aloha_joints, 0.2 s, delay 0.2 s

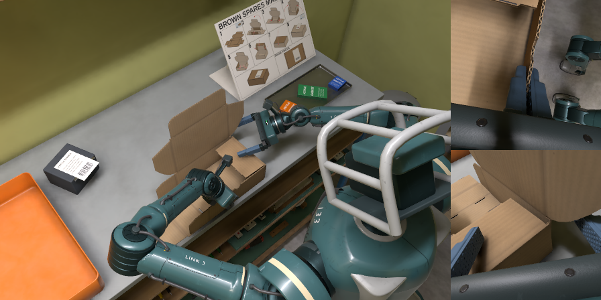R joints 59 51 -74 99 -74 22 -39, 546 -88 93, 46 80 -38, 87 -50 1, 110. L joints 104 38 -122 111 108 -36 -28, 416 50 54, 2 -51 -86, -100 -4 0, 3. Torso joints 334. Base. Camera -92 493 1131, 48 -39 -79, -63 -77 1
[1.812, 0.655, -2.121, 1.937, 1.888, -0.636, -0.489, 0.02, 1.035, 0.893, -1.294, 1.736, -1.293, 0.378, -0.689, 1.00, 0.334, 0.000, 0.000, 0.000]

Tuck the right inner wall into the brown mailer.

[1.799, 0.647, -2.122, 1.926, 1.892, -0.638, -0.499, 0.00, 1.162, 0.907, -1.418, 1.884, -2.081, 0.479, 0.263, 1.00, 0.333, 0.000, 0.000, 0.000]
